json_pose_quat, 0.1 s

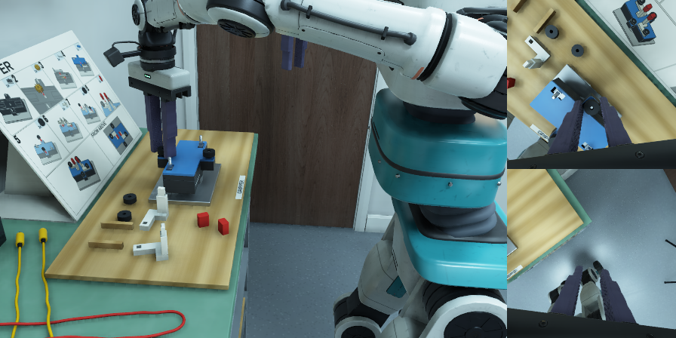R 301 -302 209, 0 0 -100, -66 -75 0, 31. L 544 -24 91, 0 0 -100, 82 -57 0, 31. Base. Camera 278 780 469, 9 -89 -45, -99 -11 3
{"right": {"position": [0.301, -0.302, 0.209], "rotation": [0.000, 0.936, -0.353, 0.001], "gripper": 0.031}, "left": {"position": [0.544, -0.024, 0.091], "rotation": [0.001, -0.885, -0.465, -0.001], "gripper": 0.031}, "base": [0.000, 0.000, 0.000]}

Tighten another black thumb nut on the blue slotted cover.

{"right": {"position": [0.301, -0.301, 0.209]}, "left": {"position": [0.544, -0.025, 0.091], "rotation": [0.000, -0.884, -0.468, -0.001], "gripper": 0.000}}
